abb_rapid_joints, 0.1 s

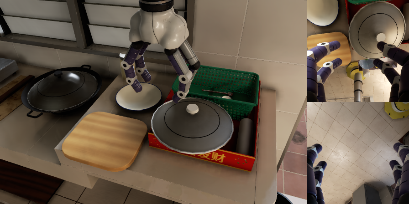R joints 13 130 -3 96 -50 97 93, 448 -753 1239, 0 0 -100, 0 100 0, 202, tips 29 -117 235, 29 116 235, -29 116 235, -29 -116 235. L joints -27 136 17 78 -48 82 -42, 706 706 1123, 3 2 -100, 69 -72 0, 106, tips 29 68 235, 29 -64 235, -29 -64 235, -29 64 235. Torso joints 554. Camera 502 117 1553, 23 75 -62, 95 -32 -4
T_ROB_R: MoveAbsJ [12.9,130.1,-3.0,96.1,-49.8,96.8,92.7], vmax, fine, tool0;
T_ROB_R: g_MoveTo 201.7;
T_ROB_R: Set_thumb [29.5,-116.6,234.7];
T_ROB_R: Set_index [29.5,116.4,234.7];
T_ROB_R: Set_middle [-29.5,116.4,234.7];
T_ROB_R: Set_ring [-29.5,-116.4,234.7];
T_ROB_L: MoveAbsJ [-27.3,136.1,17.3,77.7,-48.3,81.8,-42.4], vmax, fine, tool0;
T_ROB_L: g_MoveTo 105.7;
T_ROB_L: Set_thumb [29.5,67.6,235.0];
T_ROB_L: Set_index [29.5,-63.7,234.7];
T_ROB_L: Set_middle [-29.5,-63.7,234.7];
T_ROB_L: Set_ring [-29.5,63.5,234.7];
Set_torso [554.1];

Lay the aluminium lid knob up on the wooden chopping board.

T_ROB_R: MoveAbsJ [13.3,129.9,-3.2,96.3,-49.8,96.7,92.8], vmax, fine, tool0;
T_ROB_L: MoveAbsJ [-31.7,136.6,21.8,76.1,-50.0,80.3,-40.4], vmax, fine, tool0;
T_ROB_L: g_MoveTo 93.9;
T_ROB_L: Set_thumb [29.5,62.6,235.0];
T_ROB_L: Set_index [29.5,-62.7,234.7];
T_ROB_L: Set_middle [-29.5,-62.7,234.7];
T_ROB_L: Set_ring [-29.5,62.5,234.8];
